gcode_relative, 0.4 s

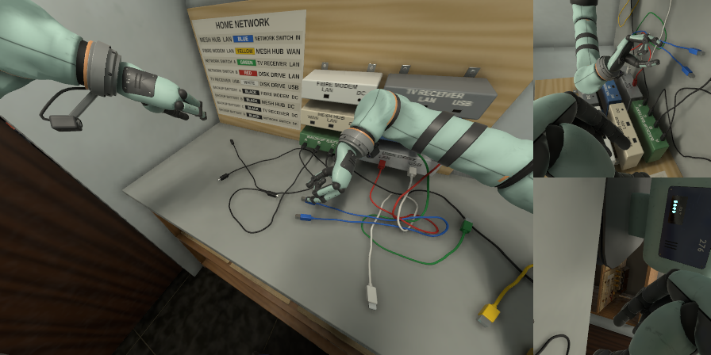R 510 30 112, -8 73 -68, -99 -10 0, 16, tips 13 20 104, 13 60 105, 6 36 62. L 514 264 271, 66 2 -75, -3 100 -1, 15, tips 13 -20 104, 13 -59 105, 5 -36 62. Base. Head 17 27. Camera 246 28 414, 66 25 -70, 27 -96 -9

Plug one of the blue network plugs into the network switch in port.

T1 G91 G1 X0.0 Y-0.5 Z-56.3 A0.0 B0.0 C0.0 S15.7
